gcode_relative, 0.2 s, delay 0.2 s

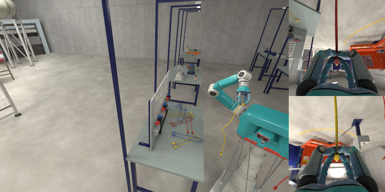R 371 -189 685, 61 33 -72, 10 87 49, 13, tips 0 -9 121, 9 0 121, 0 17 123, -17 0 123. L 376 193 681, 60 -32 -73, -12 87 -48, 12, tips 0 9 121, 10 0 122, 0 -17 123, -17 0 123. Base. Camera 1440 15 1230, -56 -67 -48, -76 65 -2

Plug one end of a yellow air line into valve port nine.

T1 G91 G1 X0.4 Y0.3 Z0.0 A0.0 B0.0 C0.0 S0.0
T1 M100 (thumb) 0.0 2.0 -1.0
T1 M100 (index) -2.0 0.0 -1.0
T1 M100 (middle) 0.0 -2.0 -2.0
T1 M100 (ring) 2.0 0.0 -2.0
T2 G91 G1 X0.0 Y0.0 Z0.0 A0.0 B0.0 C0.0 S0.0
M100 (base) -36.8 1.8 -3.1
